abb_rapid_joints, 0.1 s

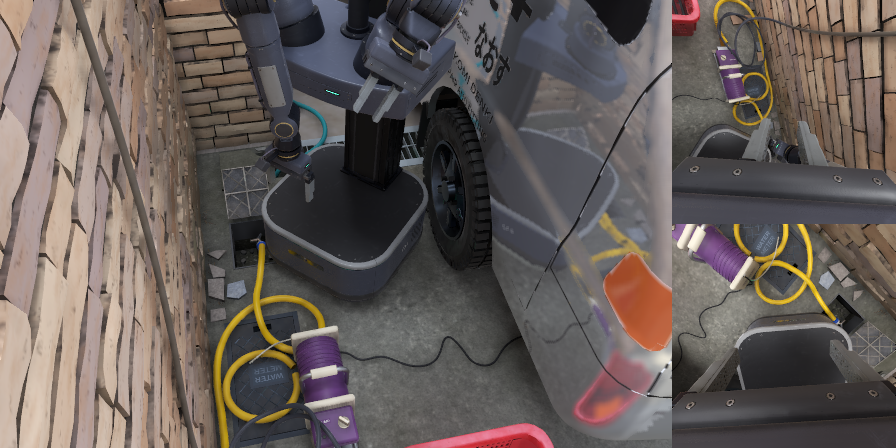R joints -36 86 -7 105 92 -9 -57, 307 19 584, 0 0 -100, 0 -100 0, 110. L joints 5 -12 -12 135 7 28 4, 347 258 966, 48 -26 -84, 40 -78 48, 32. Torso joints 475. Camera 1082 666 1629, -54 -35 -77, -55 83 1
T_ROB_R: MoveAbsJ [-35.6,86.1,-7.2,105.1,91.9,-9.2,-56.6], vmax, fine, tool0;
T_ROB_R: g_MoveTo 110.0;
T_ROB_L: MoveAbsJ [5.0,-12.1,-11.9,135.5,7.3,28.3,3.7], vmax, fine, tool0;
T_ROB_L: g_MoveTo 31.9;
Set_torso [474.9];

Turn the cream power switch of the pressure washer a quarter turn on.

T_ROB_R: MoveAbsJ [-35.5,86.2,-7.2,105.0,91.9,-9.2,-56.8], vmax, fine, tool0;
T_ROB_L: MoveAbsJ [4.9,-11.9,-12.0,135.6,7.4,28.0,3.6], vmax, fine, tool0;
